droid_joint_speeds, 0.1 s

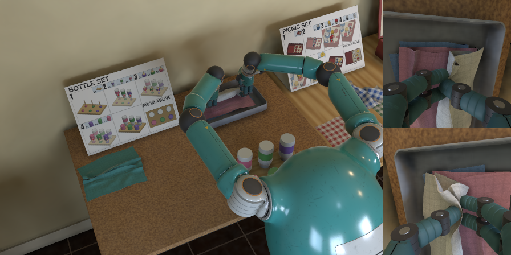R joints 119 43 -83 65 -99 73 53, 716 -109 68, 37 -2 -93, -93 4 -37, 0, tips 0 7 141, 12 22 145, -12 22 145. L joints 125 38 -94 62 -90 66 50, 714 61 65, 37 -1 -93, 93 -5 38, 0, tips 0 0 140, 12 -7 145, -12 -7 145. Torso joints 373. Base. Camera -562 657 1405, 64 -25 -73, -43 -90 -6

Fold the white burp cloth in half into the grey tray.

[-0.03, -0.06, -0.01, -0.07, 0.08, 0.09, -0.04, 1.00, 0.000, 0.000, 0.000, 0.000, 0.000, 0.000, 0.000, 0.000, 0.000, -0.05, -0.03, 0.00, -0.02, 0.04, 0.03, 0.00, 1.00, 0.000, 0.000, 0.000, 0.000, 0.000, 0.000, 0.000, 0.000, 0.000, 0.000, 0.000, 0.000, 0.00]
